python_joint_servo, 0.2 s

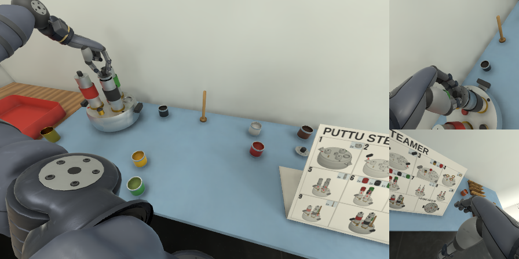R joints 98 88 -72 119 -96 81 -149, 451 -401 265, 0 0 -100, 100 0 0, 96, tips 15 -12 123, 21 106 124, 4 106 125, -13 107 122, -28 104 102. L joints 61 111 -51 75 116 -71 -32, 335 698 267, 0 0 -100, -100 -1 0, 10, tips 15 -34 124, 24 -59 125, 6 -58 125, -10 -42 56, -22 -41 51. Torso joints 625. Base. Head 40 45. Camera 112 52 539, 54 45 -71, 64 -77 0
right.servo_j([1.715, 1.541, -1.256, 2.069, -1.674, 1.414, -2.608])
right.gripper.move(0.096)
right.move_thumb(0.015, -0.012, 0.123)
right.move_index(0.021, 0.106, 0.124)
right.move_middle(0.004, 0.106, 0.125)
right.move_ring(-0.013, 0.107, 0.122)
right.move_little(-0.028, 0.104, 0.102)
left.servo_j([1.058, 1.943, -0.891, 1.316, 2.033, -1.248, -0.556])
left.gripper.move(0.010)
left.move_thumb(0.015, -0.034, 0.124)
left.move_index(0.024, -0.059, 0.125)
left.move_middle(0.006, -0.058, 0.125)
left.move_ring(-0.010, -0.042, 0.056)
left.move_little(-0.022, -0.041, 0.051)
torso.move(0.625)
base.move(0.000, 0.000, 0.000)
head.move(0.697, 0.787)

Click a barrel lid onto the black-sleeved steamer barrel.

left.servo_j([1.076, 1.951, -0.928, 1.326, 2.048, -1.223, -0.567])
left.gripper.move(0.000)
left.move_thumb(0.016, -0.045, 0.121)
left.move_index(0.023, -0.054, 0.124)
left.move_middle(0.006, -0.053, 0.123)
left.move_little(-0.021, -0.041, 0.051)
